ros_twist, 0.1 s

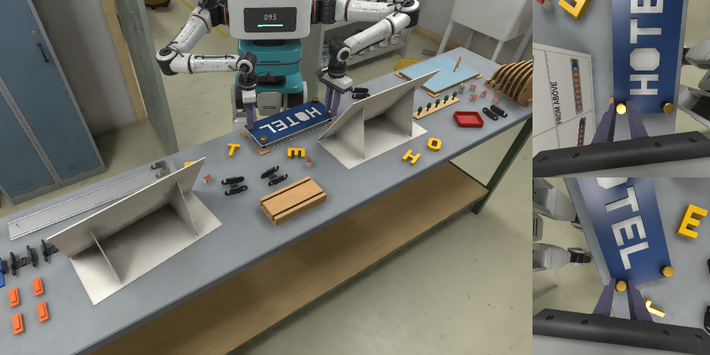R 408 -88 56, 0 0 -100, 100 7 0, 27. L 336 245 56, 0 0 -100, -79 -62 0, 24. Base. Camera 1578 -45 940, -70 1 -71, 2 100 -1

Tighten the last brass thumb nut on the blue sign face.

right_twist: {linear: {x: 0.000, y: 0.000, z: 0.000}, angular: {x: 0.00, y: 0.00, z: 0.00}}
right_gripper: {position: 0.039}
left_twist: {linear: {x: 0.000, y: 0.000, z: 0.000}, angular: {x: 0.00, y: 0.00, z: 0.00}}
left_gripper: {position: 0.039}
cmd_vel: {linear: {x: 0.000, y: 0.000}, angular: {z: 0.00}}
